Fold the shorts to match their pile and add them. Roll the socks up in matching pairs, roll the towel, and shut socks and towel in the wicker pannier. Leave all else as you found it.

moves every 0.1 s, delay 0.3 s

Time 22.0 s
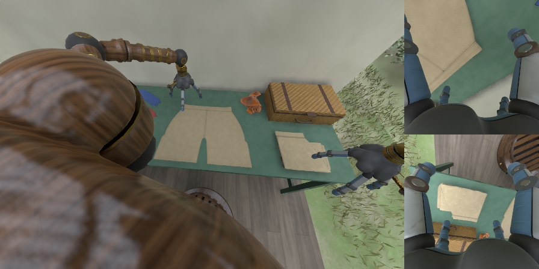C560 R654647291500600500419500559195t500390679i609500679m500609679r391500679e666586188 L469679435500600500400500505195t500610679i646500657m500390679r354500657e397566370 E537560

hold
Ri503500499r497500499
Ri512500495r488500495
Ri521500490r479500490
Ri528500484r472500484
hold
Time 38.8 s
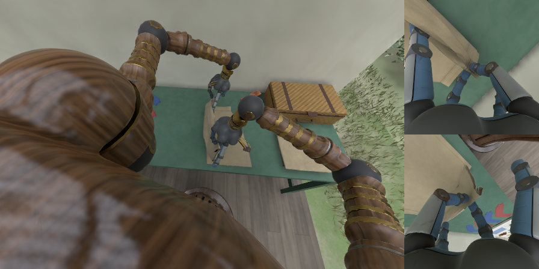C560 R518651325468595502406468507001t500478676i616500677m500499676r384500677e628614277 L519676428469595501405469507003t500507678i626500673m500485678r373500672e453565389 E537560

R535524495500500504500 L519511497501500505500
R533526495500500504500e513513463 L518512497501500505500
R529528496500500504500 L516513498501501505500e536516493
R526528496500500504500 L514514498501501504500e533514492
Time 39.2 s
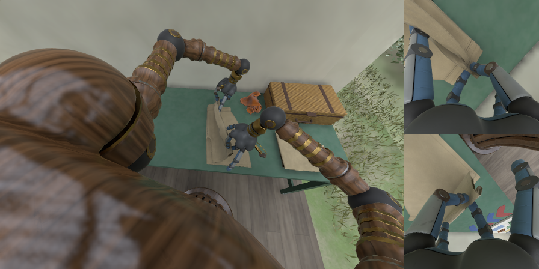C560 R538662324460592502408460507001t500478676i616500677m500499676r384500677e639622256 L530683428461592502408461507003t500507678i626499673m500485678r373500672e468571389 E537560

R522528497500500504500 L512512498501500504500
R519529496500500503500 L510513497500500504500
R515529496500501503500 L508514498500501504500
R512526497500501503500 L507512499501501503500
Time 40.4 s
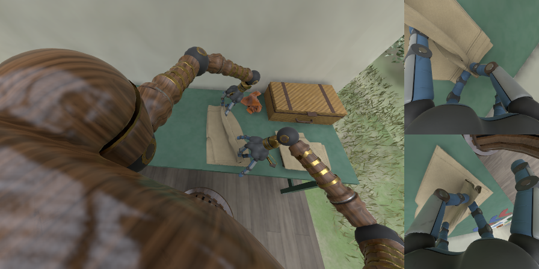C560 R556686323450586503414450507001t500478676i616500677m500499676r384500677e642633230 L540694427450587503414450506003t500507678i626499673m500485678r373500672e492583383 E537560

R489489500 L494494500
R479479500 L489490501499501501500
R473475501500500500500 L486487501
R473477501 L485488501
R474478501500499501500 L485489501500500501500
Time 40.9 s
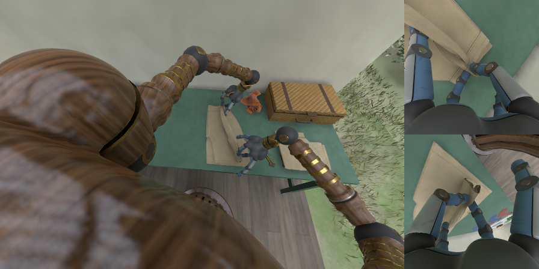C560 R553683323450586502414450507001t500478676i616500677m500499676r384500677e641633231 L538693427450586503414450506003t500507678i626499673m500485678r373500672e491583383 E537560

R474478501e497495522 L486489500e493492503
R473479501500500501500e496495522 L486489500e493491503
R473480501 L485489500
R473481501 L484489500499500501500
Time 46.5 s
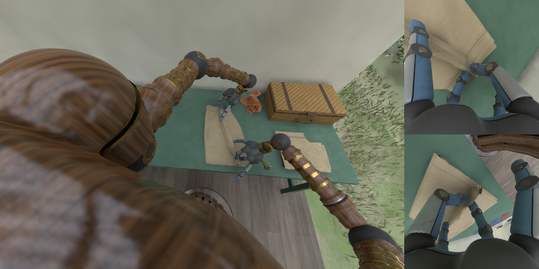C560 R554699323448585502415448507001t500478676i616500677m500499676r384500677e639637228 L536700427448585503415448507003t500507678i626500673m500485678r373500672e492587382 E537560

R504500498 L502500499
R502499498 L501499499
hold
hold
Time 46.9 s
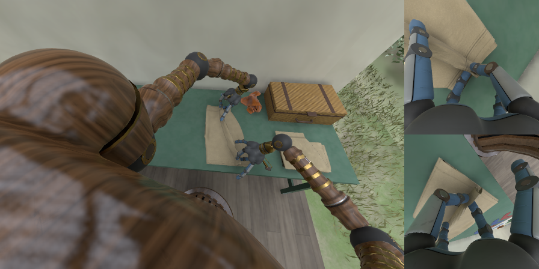C560 R556699322448586503415448507001t500478676i616500677m500499676r384500677e639636227 L537700427448585502415448507003t500507678i626500673m499485678r373500672e493587382 E537560

Li503500498
R500500499500499501500t500511493i505500497m500483486r494500498 L500499500500500501500t500487490i505500496m501524484r495500496
Rt500497499i517500491m500511498r481500490 Lt500508498i514500490m501502495
Rt500484502i524500485m500537505r473500483 Lt500521501i513500491m501482500r487500490
Rt500481504i520500487m501536504r477500484 L499498499t500524502i519500485m501476502
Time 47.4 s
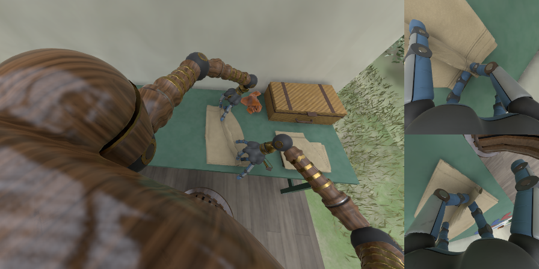C560 R556699322449586503415448507001t500478676i616500677m500499676r384500677e639636227 L537700427448585503415448507003t500507678i626500673m499485678r373500672e493588382 E537560

R500499499i515500488m501530503r486500489 Lt500523502i511500491m500476504
Ri509500493m500515500 Lt500512501m500489502
Rt500499500m500507500 Lt500505500r494500495
Lm500501500r494500495
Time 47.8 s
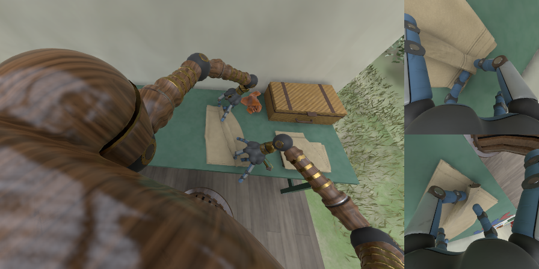C560 R556699322448585502415448507029t500469677i634500667m499518678r363500665e639636227 L537700427447585502415447507022t500521678i637500665m500479676r370500670e494588381 E537560

Lr494500495
R500499499 L500499499r494500495
hold
L500499498
R500500499 Lr495500496
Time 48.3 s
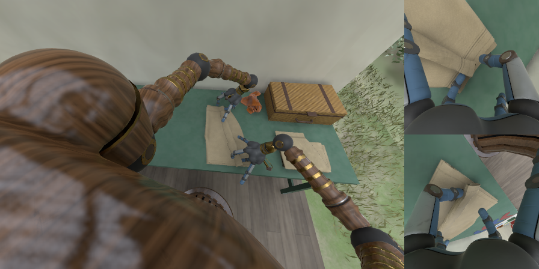C560 R557699322448585502415448507060t500460679i646500658m500539679r354500657e639636227 L537700427447585502415447507054t500537679i646500658m500463679r364500666e494588381 E537560

L500499499
Lr495500496
Lr495500496
Lr495500496
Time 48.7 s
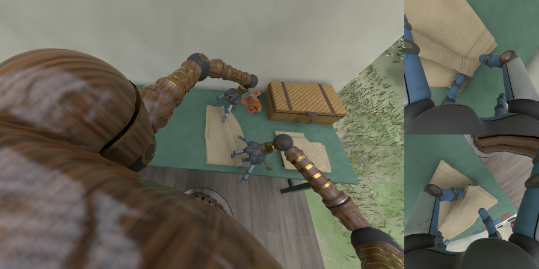C560 R557699322448585502415448507060t500460679i646500658m500539679r354500657e639636227 L537700427447585502415447507054t500537679i646500658m500463679r363500665e494588381 E537560

Lr495500496
hold
R500498499 L500498499500500499500
R499494500500500495500 L501495498500500495500
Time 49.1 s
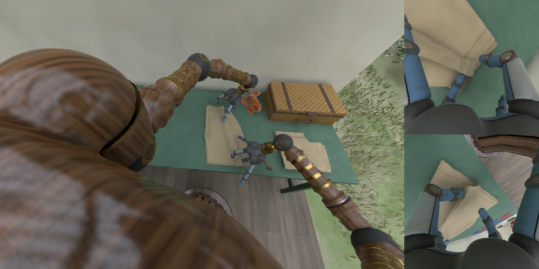C560 R557699322448585502415448507060t500460679i646500658m500539679r354500657e639636227 L538700427447585502415447507054t500537679i646500658m500463679r357500661e494588381 E537560

R499490500500500490500 L503492498499500490500r498500498e481489509
R497489500499500488500 L502492499499500487500
R498491500499500488500 L501492499499500487500
R498494500499500488500 L499495499499500487500
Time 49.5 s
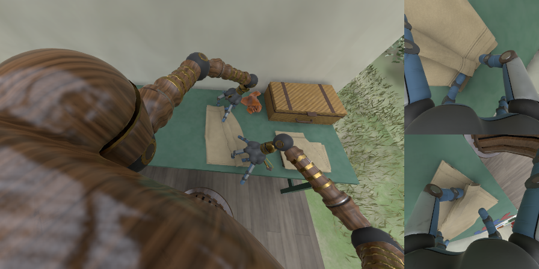C560 R557699322450587502414450507060t500460679i646500658m500539679r354500657e640635228 L538699427450586502414450507054t500537679i646500658m500463679r356500659e492587382 E537560

R497497500499500487500 L498496498499499487500
R491499500499500487500 L496498498499499488500r497500497
R484500500500499488500 L495499499499500488500
R477501501500500488500 L492500499499500487500
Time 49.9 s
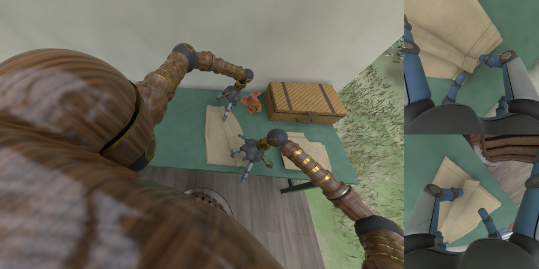C560 R557695322466594502406466507060t500460679i646500658m500540679r354500657e642630237 L540696427467594502406467508054t500537679i646500658m500463679r356500660e478581386 E537560

R471502502499500488500 L489500499499500487500e464503501
R466504502499500488500 L487502499499500488500e465504499
R466505501500500489500 L487503499499500489500
R478503500500500493500 L492501498499500493500
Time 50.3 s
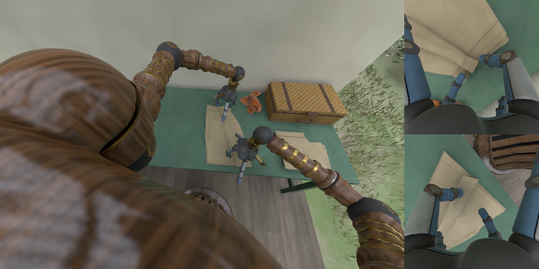C560 R553695323482598501402482507060t500460679i646500658m500540679r354500657e638627250 L539696427482598501402482507054t500537679i646500658m500463679r356500660e462581388 E537560

R493501499 L497499498500500497500
hold
hold
hold
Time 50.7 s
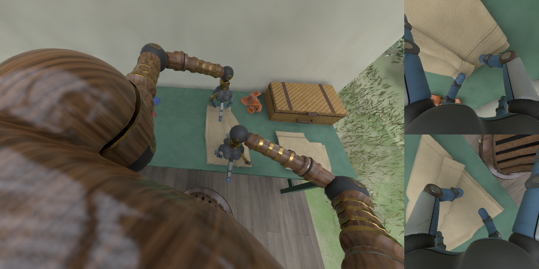C560 R540697323500600500400500508060t500460679i646500658m500540679r354500657e627627266 L534698426500600500400500508054t500537679i646500658m500463679r356500660e449582386 E537560

R499499499
hold
R499499499
L500499499
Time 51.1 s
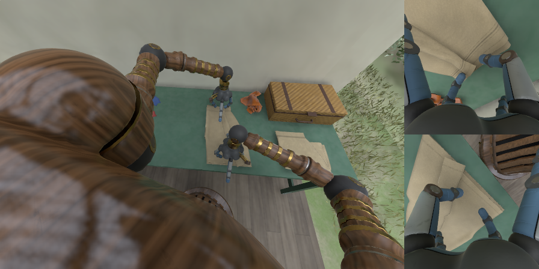C560 R539697324500600500400500508060t500460679i646500658m500540679r354500657e627627266 L534698426500600500400500508054t500537679i646500658m500463679r356500660e447583387 E537560

hold
hold
hold
Li504500496
Li490500509
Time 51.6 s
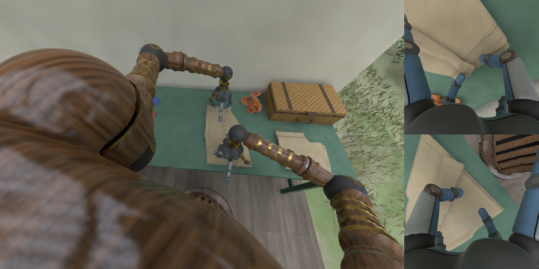C560 R539697324500600500400500508060t500460679i646500658m500540679r354500657e627627266 L534698427500600500400500508054t500537679i646500658m500463679r356500660e448583387 E537560

Li488500510
hold
Li490500507
Li496500503
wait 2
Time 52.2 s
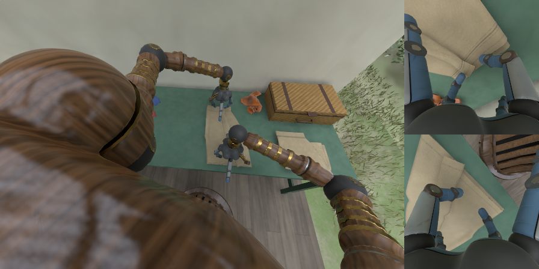C560 R539697324500600500400500508060t500460679i646500658m500540679r354500657e627627266 L534698427500600500400500508054t500537679i635500667m500463679r356500660e448583387 E537560

Li501500500
hold
Li498500501
Li494500503
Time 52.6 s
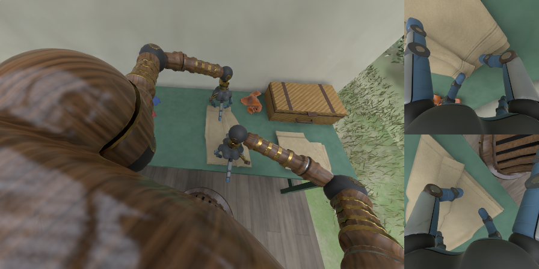C560 R539697324500600500400500508060t500460679i646500658m500540679r354500657e627627266 L534698427500600500400500508054t500537679i630500671m500463679r356500660e448583387 E537560

Li493500504
Li493500504
L501498498i494500503
L502498498
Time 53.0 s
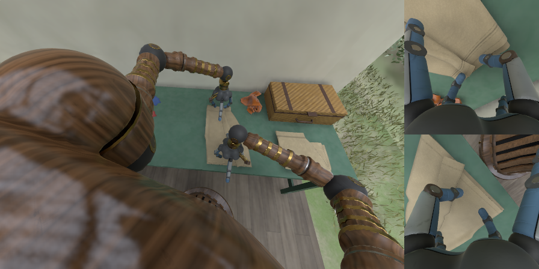C560 R539697324500600500400500508060t500460679i646500658m500540679r354500657e627627266 L534698427500600500400500508054t500537679i627500672m500463679r356500660e448583387 E537560

Li497500501
Li497500501
Li497500501
Li496500501
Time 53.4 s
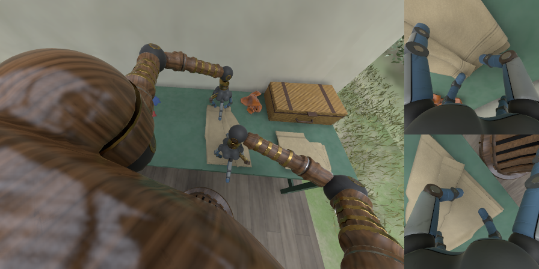C560 R539697324500600500400500508060t500460679i646500658m500540679r354500657e627627266 L534698426500600500400500508054t500537679i620500676m500463679r356500660e448583387 E537560

Rr498500498 Li496500501
Rr512500509 Li496500501
Li496500501
Rr512500509
Rr513500508
Rr513500508
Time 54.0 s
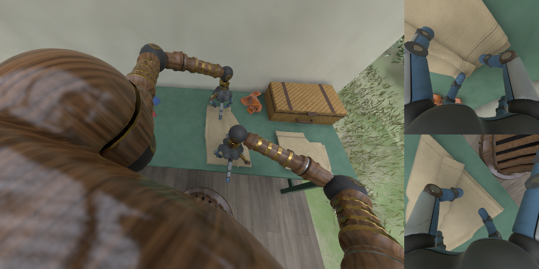C560 R539697324500600500400500508060t500460679i646500658m500540679r359500661e627627266 L534698426500600500400500508054t500537679i612500678m500463679r356500660e448583387 E537560

Rr513500507
Rr513500507
Rr513500506
Rr510500504
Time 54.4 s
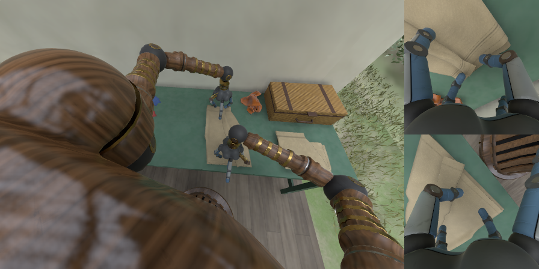C560 R539697324500600500400500508060t500460679i646500658m500540679r375500672e627627266 L534698426500600500400500508054t500537679i610500679m500463679r356500660e448583387 E537560

hold
hold
hold
hold
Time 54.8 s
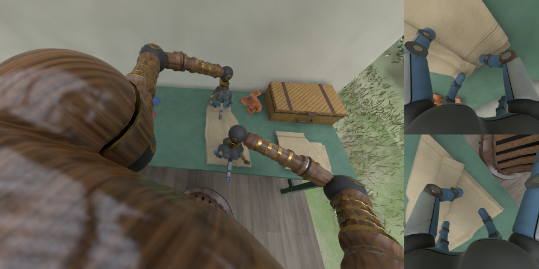C560 R539697324500600500400500508060t500460679i646500658m500540679r389500678e627627266 L534698426500600500400500508054t500537679i610500679m500463679r356500660e448583387 E537560

R501500499
hold
R501499498
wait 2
R500509499 L500507498
R500518499 L500515498
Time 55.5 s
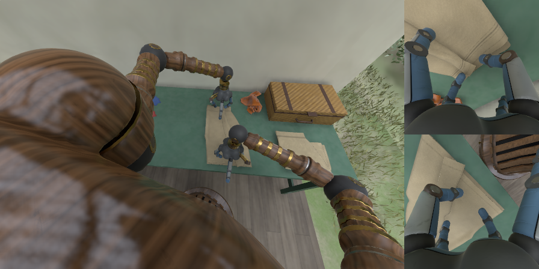C560 R540697323500600500400500508060t500460679i646500658m500540679r390500678e627627266 L534698426500600500400500508054t500537679i610500679m500463679r356500660e448583387 E537560

R501517499e499502499 L500514499
R503509499e501499500 L502507499
R509503497 L508502498
R516501496 L513500498
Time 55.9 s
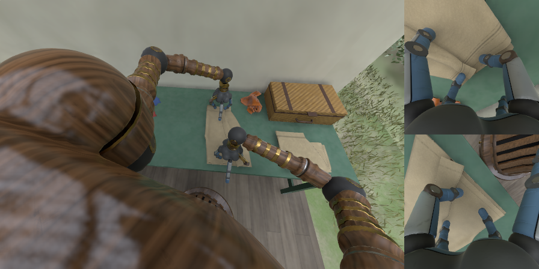C560 R540702324500600500400500508060t500460679i646500658m500540679r390500678e626629265 L534702426500600500400500507054t500537679i610500679m500463679r356500660e449585386 E537560

R520499497 L516499498
R520499497 L516500498e519502500
R519499497 L515499498
R518500497 L513498499
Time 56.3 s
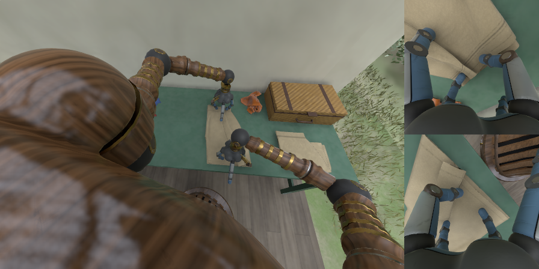C560 R545704323500600500400500508060t500460679i646500658m500540679r390500678e629628263 L538704426500600500400500507054t500537679i610500679m500463679r356500660e452587386 E537560

R517500497 L513499498
R517499497 L513499498
R518499497 L513499498
R518499497 L512498498
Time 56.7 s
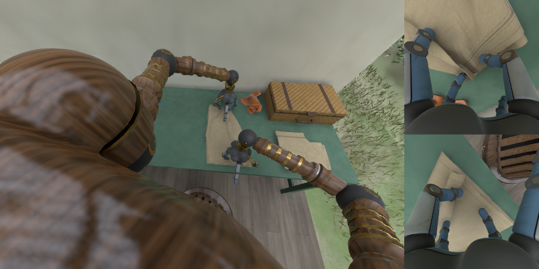C560 R552704323499600500400499508060t500460679i646500658m500540679r390500678e634627258 L544704426500600500400500507054t500537679i610500679m500463679r356500660e458588386 E537560

R518500498 L512498498
R516500498 L512499498
R510500498
L502499499
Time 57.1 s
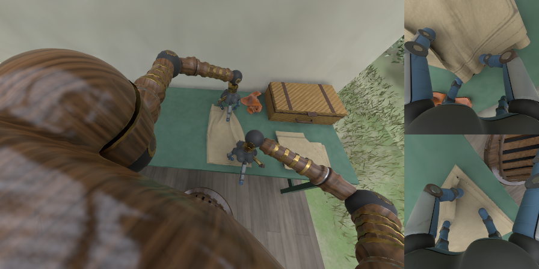C560 R560704322499600500400499508060t500460679i646500658m500540679r390500678e638625254 L550704426500600500400500507054t500537679i610500679m500463679r356500660e463589386 E537560

hold
R500499499
hold
hold
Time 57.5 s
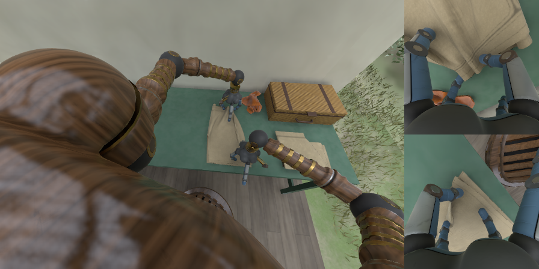C560 R563704322499600500400499508060t500460679i646500658m500540679r390500678e640624251 L552704426500600500400500507054t500537679i610500679m500463679r356500660e465589386 E537560

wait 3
R502499499 L495499499
R504498500 L490499499
R505497501 L487499499e493499501
R505497501 L487499499e494498501
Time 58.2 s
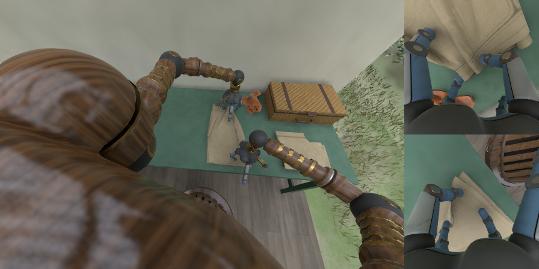C560 R564704322500600500400500508060t500460679i646500658m500540679r390500678e640624251 L552704426500600500400500507054t500537679i610500679m500463679r356500660e466589386 E537560

R506498502500499499500 L489499499
R507498503 L489499500
R505499503500500500500 L491499499
R502499501 L496499499
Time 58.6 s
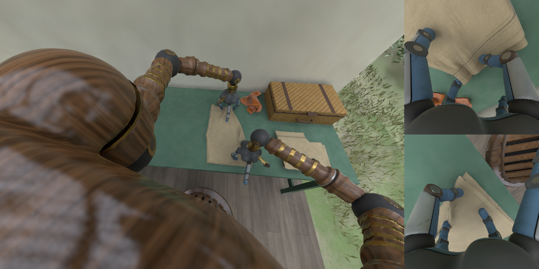C560 R565703323500600500400500508060t500460679i646500658m500540679r390500678e641623251 L548704426500600500400500508054t500537679i610500679m500463679r356500660e461588386 E537560

hold
hold
R507499503 L501496498
R513499507 L501492498
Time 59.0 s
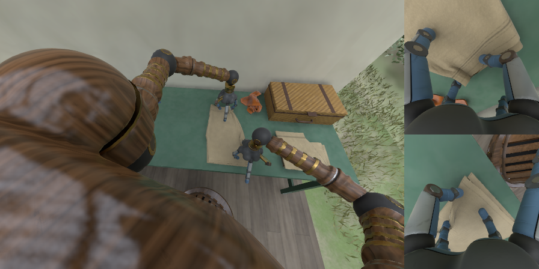C560 R567703324500600500400500507060t500460679i646500658m500540679r390500678e641622251 L544704426500600500400500508054t500537679i610500679m500463679r356500660e458588386 E537560

R516499509 L503491499
R515498509 L505492499
R515497510 L509492498
R514497511 L511492497
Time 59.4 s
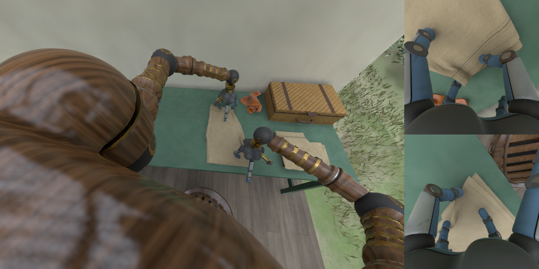C560 R570703326500600500400500507060t500460679i646500658m500540679r390500678e642621251 L544703426500600500400500508054t500537679i610500679m500463679r356500660e458587387 E537560

R509497507 L507495497
R503498501 L502498498
hold
R500499499t500499500m500501500r484500493 Lt500501500i517500493m500499500
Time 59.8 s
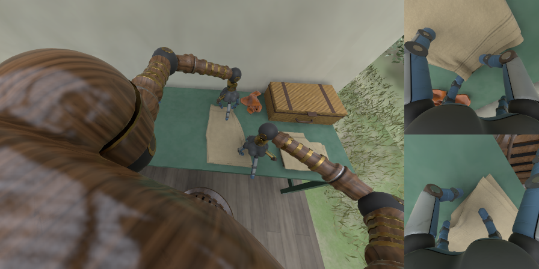C560 R576702331500600500400500507060t500460679i646500658m500540679r390500678e643619252 L548700426500600500400500507054t500537679i610500679m500463679r356500660e460586387 E537560

R505488501500498500500t500494500m500506500r470500484 L503488498500502500500t500507500i530500484m500493500
R513473503500495500500r474500486 L507474496500505500500t500509500m500491500
R517468504500491500500r483500489 L500470493500509500500i516500489
R516472504500486500500r489500491 L488474489500513500500i512500491e486483503
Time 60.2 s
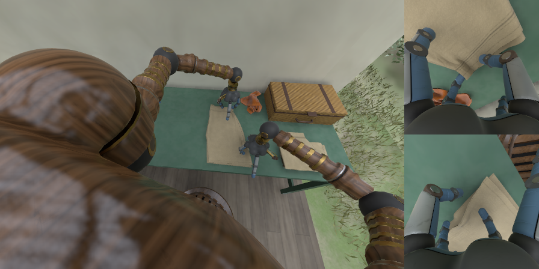C560 R577702332500600500400500507060t500460679i646500658m500540679r387500677e643619252 L548699426500600500400500507054t500537679i613500678m500463679r356500660e460586387 E537560

R513479504500484500500 L478479486500514500500
R511482504500483500500 L473482484500515500500
R509487504500483500500 L472487482500515500500
R507491504500483500500 L474491481499515500500e475492498
